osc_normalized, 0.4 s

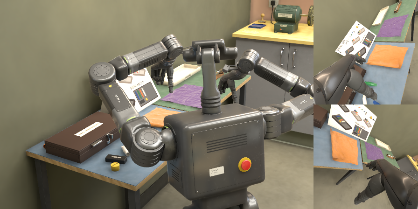R 474 -314 168, 3 1 -100, 99 12 4, 96, tips 15 -12 123, 21 106 124, 4 106 125, -13 107 122, -28 104 102. L 504 -30 252, 0 0 -100, -100 0 0, 96, tips 15 12 123, 24 -105 124, 6 -106 125, -10 -40 77, -21 -38 76. Base. Camera -1080 633 862, 86 -34 -37, -37 -93 -2

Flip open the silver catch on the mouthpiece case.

[0.017, 0.043, -0.009, 0.001, 0.001, 0.014, -0.98, 0.000, 0.037, 0.006, 0.000, -0.037, 0.006, 0.000, -0.044, 0.000, 0.000, -0.044, 0.000, 0.000, -0.031, 0.019, 0.003, 0.037, -0.026, 0.004, -0.028, 0.014, -0.95, 0.000, -0.035, 0.006, 0.005, 0.064, 0.007, 0.000, 0.044, 0.000, 0.003, 0.000, -0.012, 0.007, -0.003, -0.019, 0.000, 0.000, 0.000]
